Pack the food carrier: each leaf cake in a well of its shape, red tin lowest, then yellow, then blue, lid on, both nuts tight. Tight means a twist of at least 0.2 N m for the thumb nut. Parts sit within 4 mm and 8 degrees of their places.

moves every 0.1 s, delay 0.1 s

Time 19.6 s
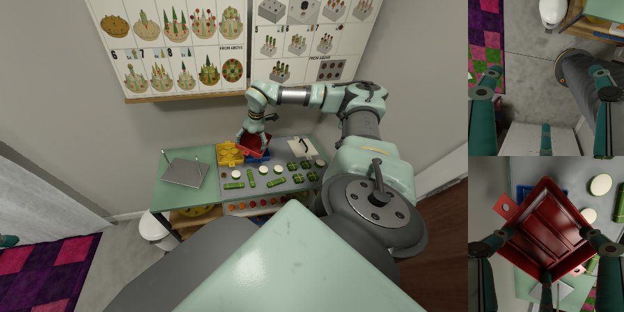C549 R520619382499599517471516406114t500436647i557535648m446534650e588554345 L393573250500600500564500577142t500582647i571459647m429459647e370532186 E461548

R448485488497523503500i545519475
R448485487497523503500t500469489m454522473
R448485488497523502500t500468489
R448485488497524502500m453521473
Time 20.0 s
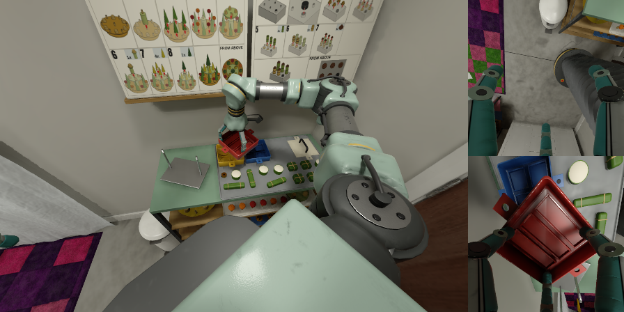C549 R502615378500599513445511417114t500436647i557535649m446534650e573554353 L393573250500600500564500577142t500582647i571459647m429459647e370532186 E461548

R448485488497524502500i545518474
R448485488497524502500
R449486488497524502500t500468489m454521473
R449488488497524501500
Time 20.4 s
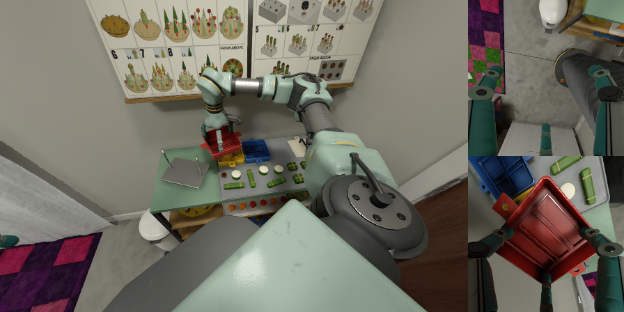C549 R484610374501600509423506436114t500435647i557534649m445533650e555554357 L393573250500600500564500577142t500582647i571459647m429459647e370532186 E461548

R449489488497524501500i546518474m453522473
R448491488497524501500
R448493488498524501500m453522473
R449494488498523500500
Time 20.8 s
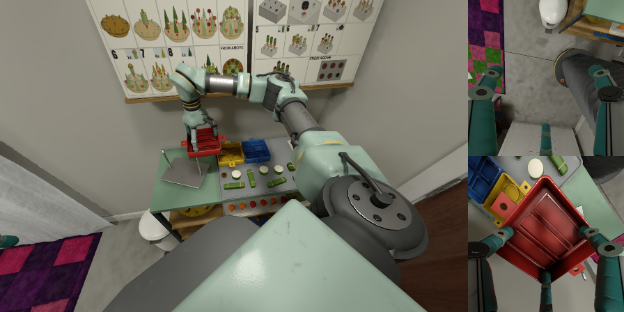C549 R466607370502600504408503461114t500434647i557533649m446532650e537554358 L393573250500600500564500577142t500582647i571459647m429459647e370532186 E461548

R450495488498523500500
R452497488499523500500
R457503489499521500500t500470489
R471515492499514500500t500471490
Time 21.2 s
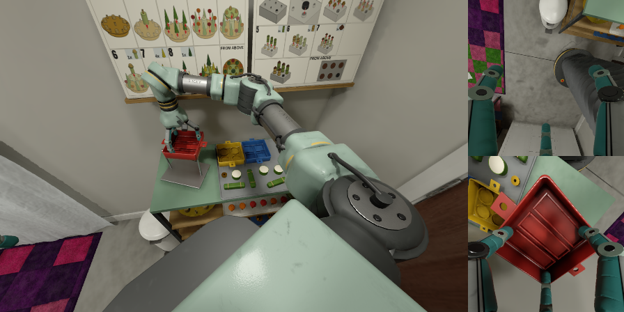C549 R448606366503600501401503489114t500434647i557533649m446531650e518554355 L393573250500600500564500577142t500582647i571459647m429459647e370532186 E461548

R485525496499507500500
R497525499
R501518500499500501500
R502508500t500471491
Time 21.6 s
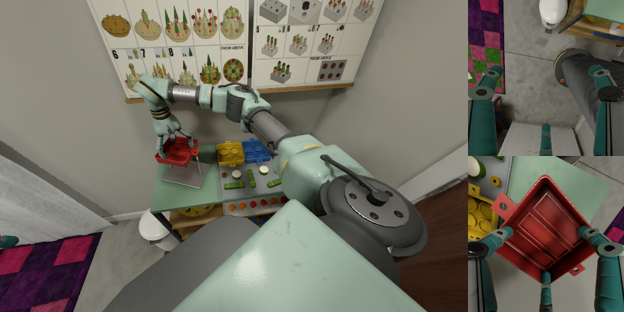C549 R442614365504600500400504498114t500434646i557533649m446531650e510559351 L393574250500600500564500577142t500582647i571459647m429459647e370532186 E461548

Rt500472491
R501499499500500500500
hold
hold
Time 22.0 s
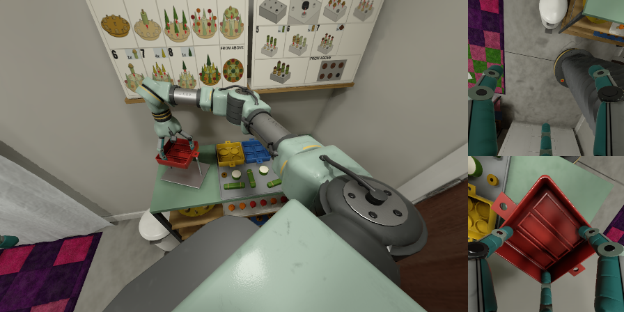C549 R442616365503600499400503498114t500434647i557533649m446531650e510561351 L393573250500600500564500577142t500582647i571459647m429459647e370532186 E461548

hold
Rt500473492
hold
hold
Rt500474492
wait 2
R502499500500501501500
R503501501
R503503501500501501500
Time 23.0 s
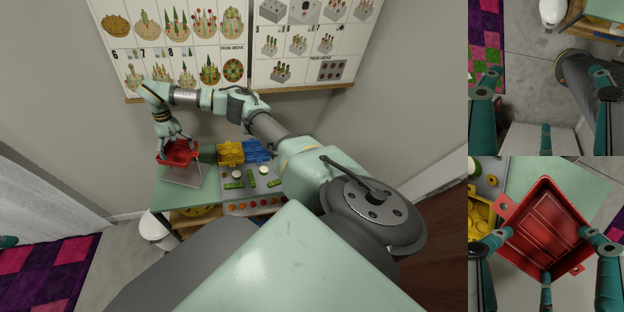C549 R442616365503600499400503498114t500434647i557533649m446532650e510561351 L393574250500600500564500577142t500582647i571459647m429459647e370532186 E461548

R503504500t500475493
R502504499
R501504499
R501504499
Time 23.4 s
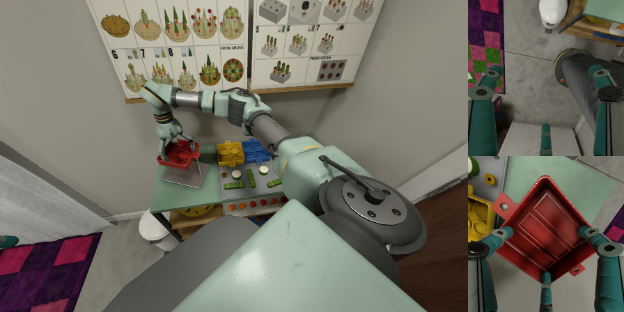C549 R443618365502600499400502499114t500434647i557533649m446532650e511562351 L393573250500600500564500577142t500582647i571459647m429459647e370532186 E461548

R501505499t500475493m452522473
R502505499
R502505499
R502504499
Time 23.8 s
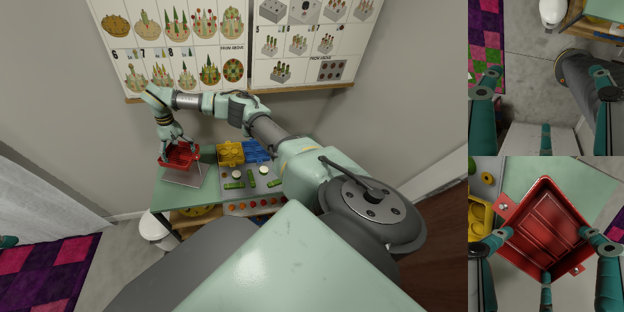C549 R443621365502600499400502499114t500434647i557533649m446532650e511564351 L393573250500600500564500577142t500582647i571459647m429459647e370532186 E461548

R501504500
R501504500i546518474
R501504499
R502503499m452521473
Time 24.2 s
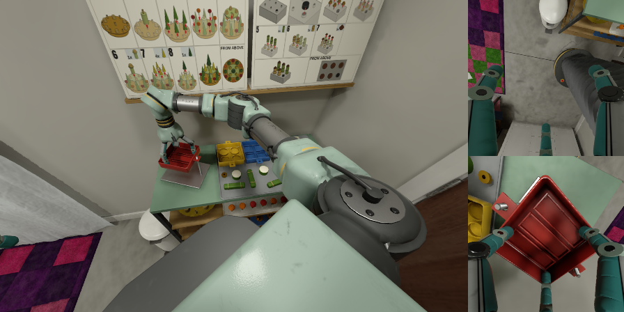C549 R442623365502600499400502499114t500434647i557533649m446532650e511565351 L393573250500600500564500577142t500582647i571459647m429459647e370532186 E461548

hold
hold
hold
hold
R501506499t500474492
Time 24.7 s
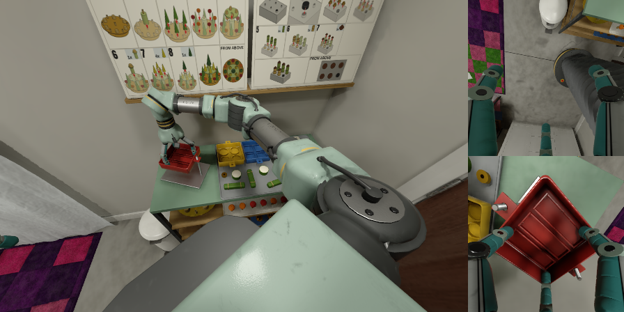C549 R443624365502600499400502499114t500434647i557533649m446532650e511566351 L393573250500600500564500577142t500582647i571459647m429459647e370532186 E461548

R501514499
R501523499
R502527500499500501500
R502530500
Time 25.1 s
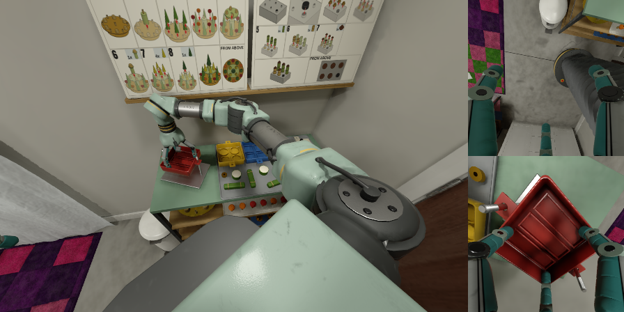C549 R442630365502600499400502499114t500434647i557533649m446532650e511569350 L393573250500600500564500577142t500582647i571459647m429459647e370532186 E461548

R502531500
R501529499499500500500
R501525499i546517474
R501518499
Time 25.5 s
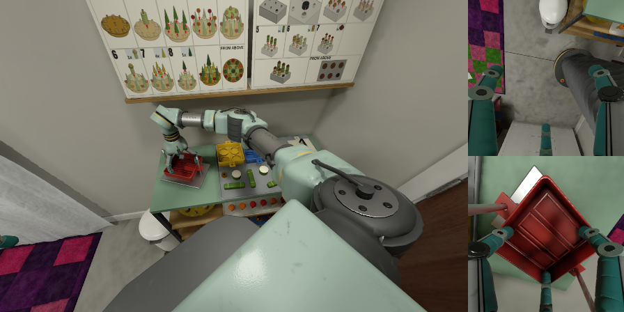C549 R443641365502600498400502499114t500434647i557533649m446532650e510575348 L393573250500600500564500577142t500582647i571459647m429459647e370532186 E461548

R502511499
R502505500
Rt500474492
Ri547517474
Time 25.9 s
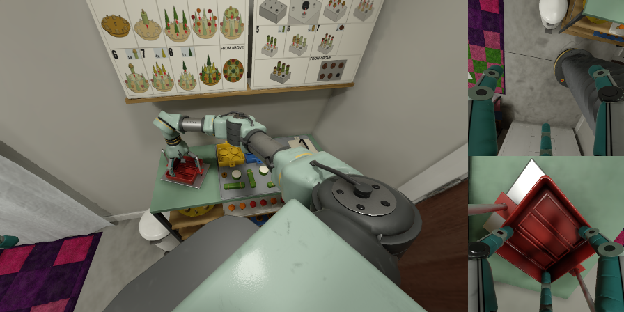C549 R443646365502600497400502499114t500434647i557533649m445532650e509579347 L393573250500600500564500577142t500582647i571459647m429459647e370532186 E461548

R501498499
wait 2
R502498496
R503498490
R504498485
R505498480
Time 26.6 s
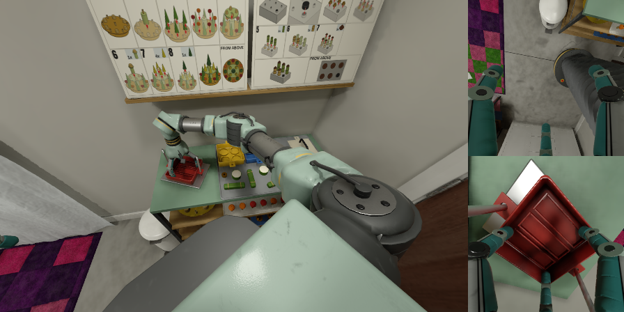C549 R443645365502600498400502499114t500434647i557533649m445531650e510579347 L393574250500600500564500577142t500582647i571459647m429459647e370532186 E461548

R504499479t500473491
hold
R502499490
R501499496t500476493i543513479m460519478
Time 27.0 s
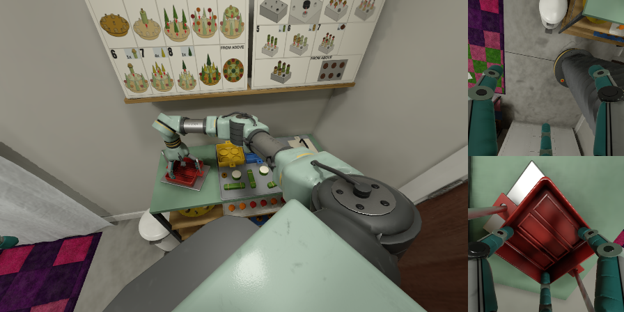C549 R444645361502600498400502499114t500434647i555534649m443531650e512579347 L393573249500600500564500577142t500582647i571459647m429459647e370532184 E461548

R500499500t500499499i510500495m491505494
Rt500502499i500497497m501501496
Rt500503500i497496498m504499498
Rt500504500m503500499
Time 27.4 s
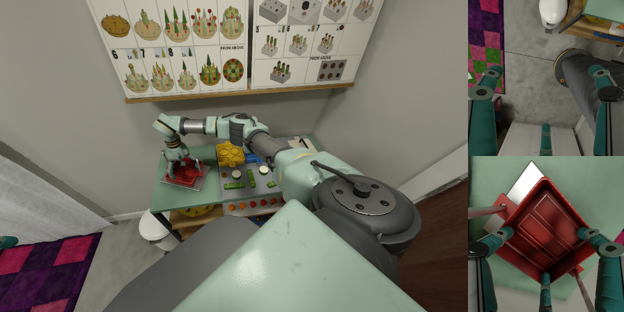C549 R443645362502600498400502499112t500435646i554532647m445531647e511579348 L393573250500600500564500577142t500582647i571459647m429459647e370532186 E461548

R501499500500500500500t500505500i497499500m505499500
Rt500504500m503499500
Rt500503500
Rt500505500i490494500m510494500
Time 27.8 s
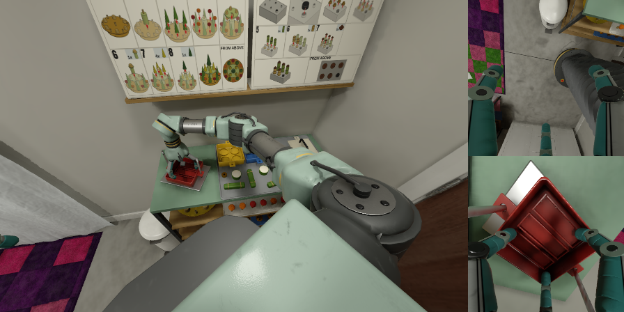C549 R443645362502600497400502499103t500440646i551530646m449530646e511579348 L393574250500600500564500577142t500582647i571459647m429459647e370532186 E461548

Rt500516500i477487498m523487498
Rt500503500i495497500m504498500
R501494499t500496500i508504500m492505500
R501486499
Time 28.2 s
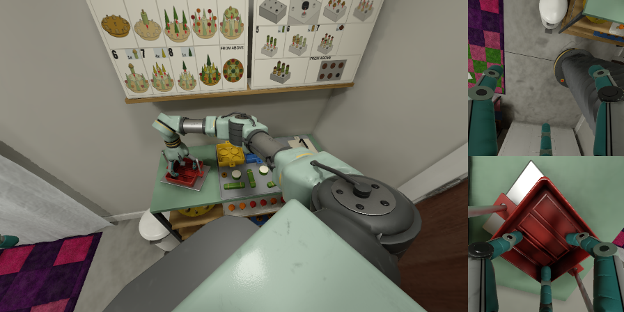C549 R443645362502600498400502499073t500451647i537521646m464521646e511579348 L393574250500600500564500577142t500582647i571459647m429459647e370532186 E461548

R501478500i509505500
R502474500
R502478499
hold
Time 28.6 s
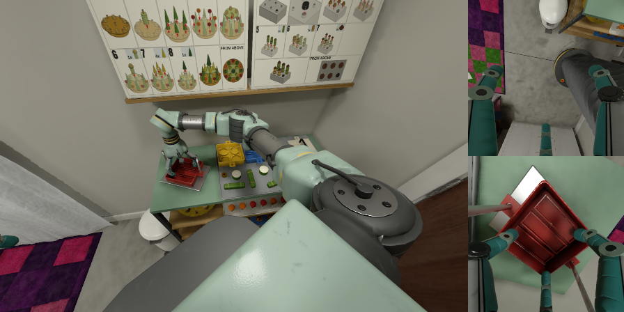C549 R443639362502600498400502499099t500442646i550529647m450529646e512576349 L393574250500600500564500577142t500582647i571459647m429459647e370532186 E461548

hold
hold
R501499500
hold
hold
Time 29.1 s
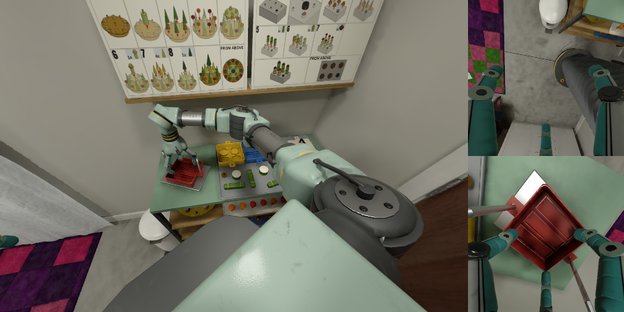C549 R443637362502600497400502499100t500442646i550529647m450529646e512574350 L393574250500600500564500577142t500582647i571459647m429459647e370532186 E461548

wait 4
R508490499500499500500t500506500i496498500m504498500
R515479498501497501500t500514500i489494500m511494500
R526463497501494501500m511494500
R535452495501492501500t500508500i490494500m510494500
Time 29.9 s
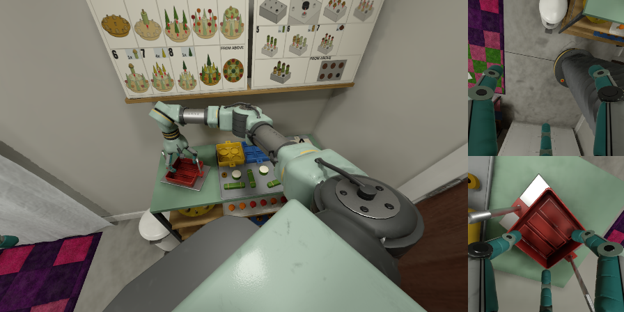C549 R446633361501600498400501497085t500451647i544526647m455526646e514573351 L393574250500600500564500577142t500582647i571459647m429459647e370532186 E461548

R544448494501490501500t500509500i490494500m510494500
R550452492502489501500t500511500i490494500m510494500
R557469491502487500500t500511500i489494500m510494500
R564487491502485500500t500503499i495497499m505497499
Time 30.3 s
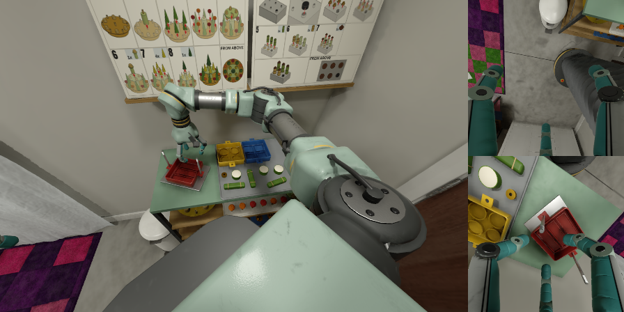C549 R460616359500600501401500485059t500463647i533519647m467519647e529563356 L393573250500600500564500577142t500582647i571459647m429459647e370532186 E461548

R568505490502484500500t500512497i484491495m516490495
R569515490502484501500t500502500i497499500m502498500
R568520490503484501500t500511497i487493496m513493496
R568520490503484500500t500498501i505503502m495503502
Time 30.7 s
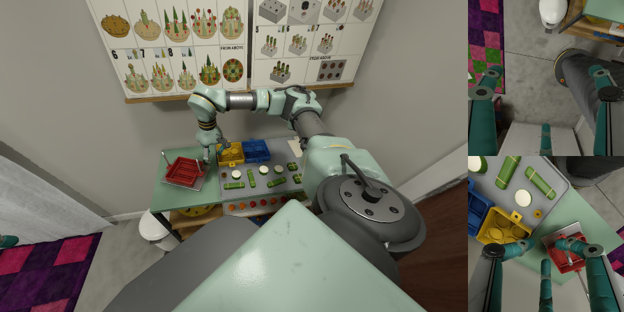C549 R483618356498600504406500467038t500471645i523513645m477513645e551562357 L393573250500600500564500577142t500582647i571459647m429459647e370532186 E461548

R568520490503484500500
R568520489503485500500m493504503
R568520489503485500500t500498501
R568520489503485500500t500499501
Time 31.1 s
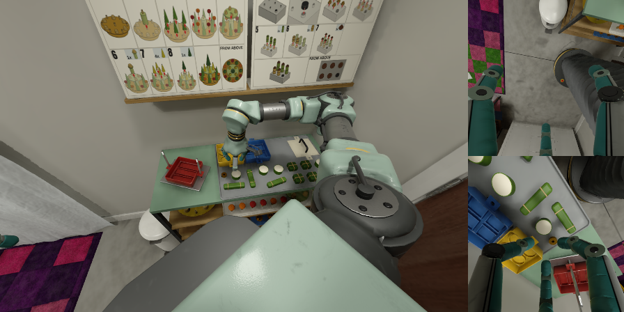C549 R507625353497600508414501450044t500470646i526515646m474515646e576563351 L393573250500600500564500577142t500582647i571459647m429459647e370532186 E461548

R567520490503484499500
R567520490503484499500
R565519490504485499500
R561518490503486500500
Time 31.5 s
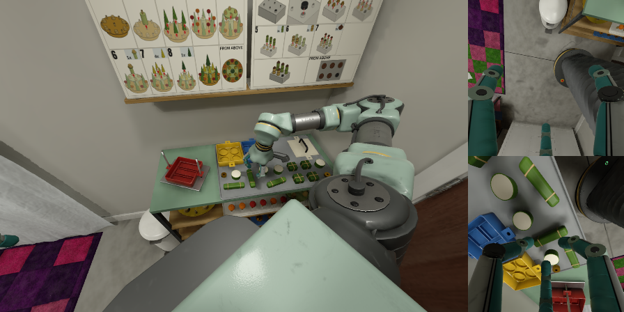C549 R530633350496599511425504434046t500469647i527516646m473516647e598560339 L393573250500600500564500577142t500582647i571459647m429459647e369532186 E461548

R553515491503488500500
R544512493502490500500
R531508495502493499500
R520505496501495499500
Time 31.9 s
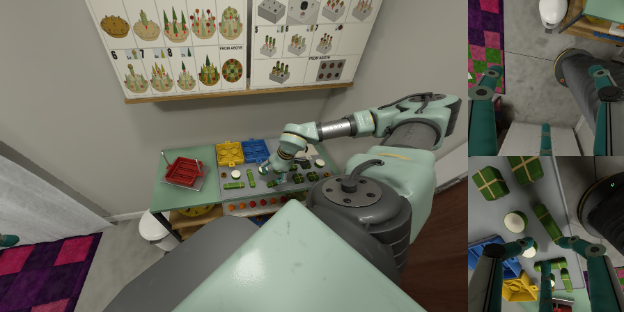C549 R547638348494599514435506424046t500469647i527516646m473516647e612552325 L392573250500600500564500577142t500582647i571459647m429459647e369532186 E461548

R510502498
R504500499501499500500
R501499499
hold
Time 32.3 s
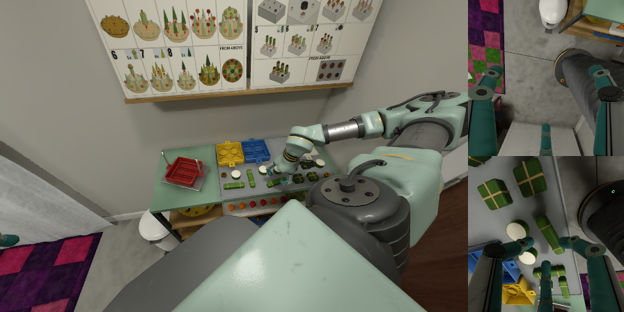C549 R551640348494599514438508422046t500469647i527516646m473516647e615549322 L392573251500600500564500577142t500582647i571459647m429459647e369532186 E461548

hold
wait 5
R500505499
R499513499
R499520499
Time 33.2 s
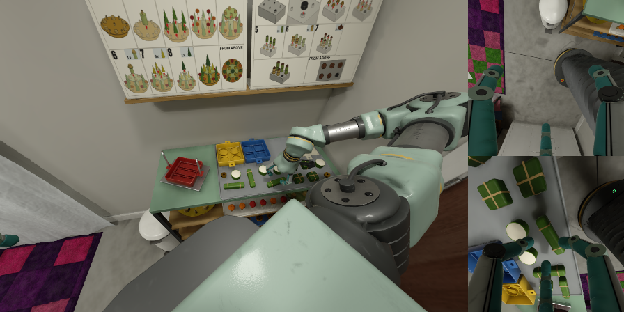C549 R551640348494599515438508422046t500469647i527516646m473516647e615549322 L392573250500600500564500577142t500582647i571459647m429459647e369532186 E461548

R499523498
R500520499
R501515498
R500507499
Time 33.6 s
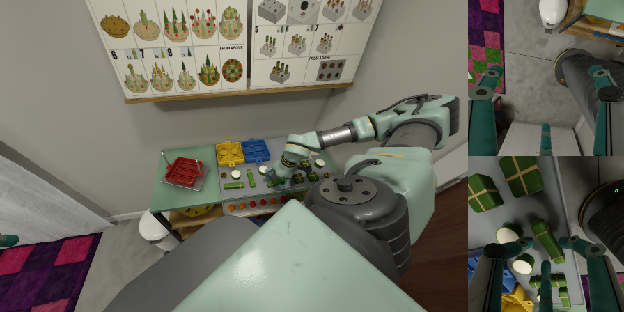C549 R551648347494599514438508422046t500469647i527516646m473516647e612552325 L392573250500600500564500577142t500582647i571459647m429459647e369532186 E461548

hold
hold
Rt500504500i497498501m504498500
Rt500505500i492495501m505497500
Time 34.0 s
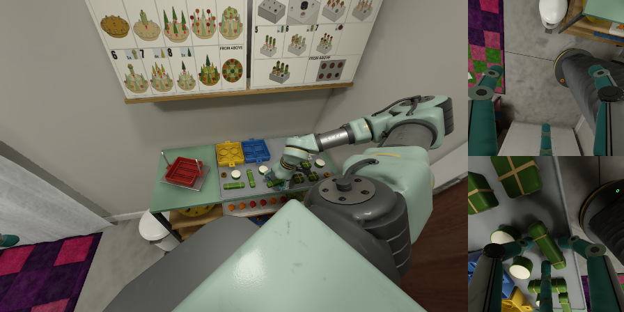C549 R551650347494599515438508422046t500469647i527516646m473516647e612553326 L392573250500600500564500577142t500582647i571459647m429459647e369532186 E461548

Rt500505500i496498500
Rt500505500i495497500m505497500
Rt500503500i498499499m502499500
Rt500503499i494496498m505497498
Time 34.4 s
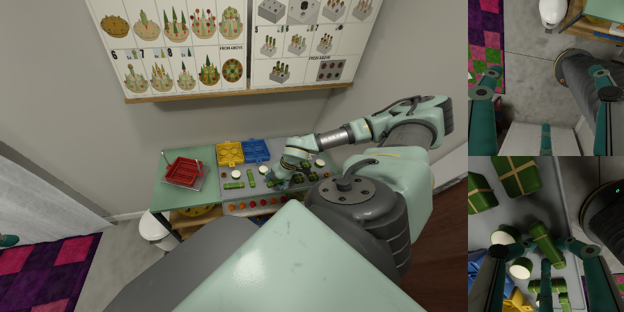C549 R551650347494599515438508422035t500475647i522513647m478513647e612553326 L392573250500600500564500577142t500582647i571459647m429459647e369532186 E461548

Rt500504498i491495497m507496497
hold
Rt500505498i490494496
Rm506499498
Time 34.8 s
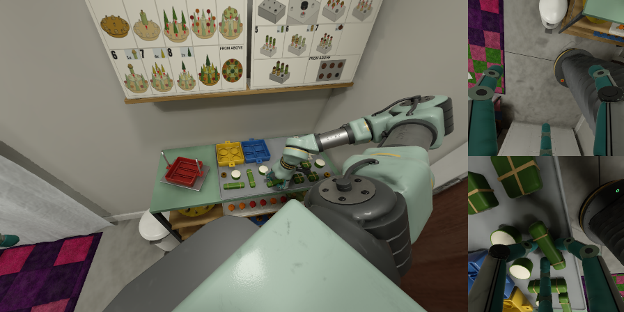C549 R551650347494599515438508422030t500477646i521512647m480510646e612553326 L392573250500600500564500577142t500582647i571459647m429459647e369532186 E461548

hold
Rm506500499
R500497499
R498491500i491494496m505501499
R493483501500501500500
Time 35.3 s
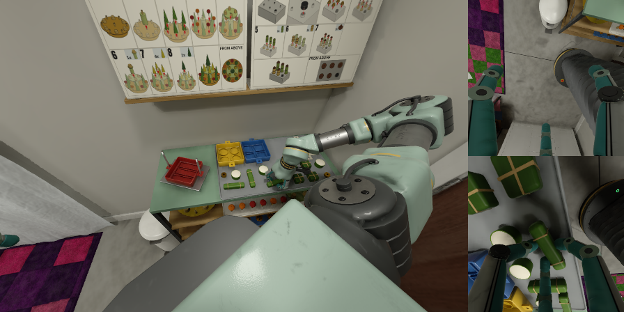C549 R551650347494599515438508422029t500477646i521512647m481509646e612553326 L392573250500600500564500577142t500582647i571459647m429459647e369532186 E461548

R477477504501504500500
R460473507501507500500
R446473510502509500500
R440473511502510500500
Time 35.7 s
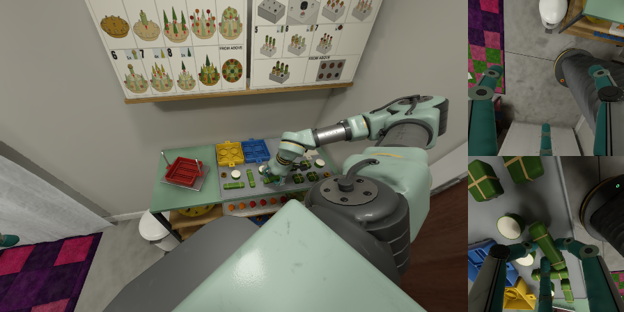C549 R544643349495599516435508425029t500477646i521512647m481510646e609555328 L392573250500600500564500577142t500582647i571459647m429459647e369532187 E461548

R439474511503511500500e450520540
R439475512503511500500e446517539
R439475512503511500500i491494496m506501498e442513537
R439475511503511501500e439511533
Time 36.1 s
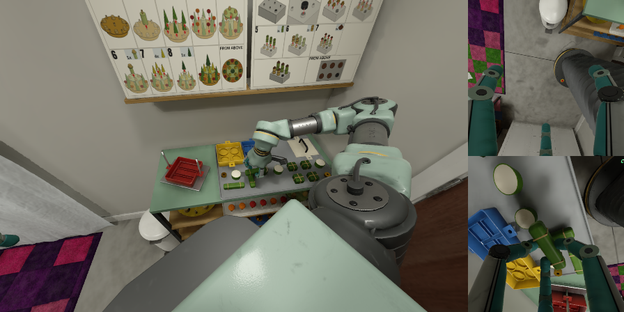C549 R523635353497598519426510434029t500477646i521512647m481510646e594562341 L392574250500600500564500577142t500582647i571459647m429459647e370532186 E461548

R439475511503511501500e436506530
R439475511503511501500i491495496m505498498e435502526
R439475512503510501500e432498522
R439475511503510501500e433494518
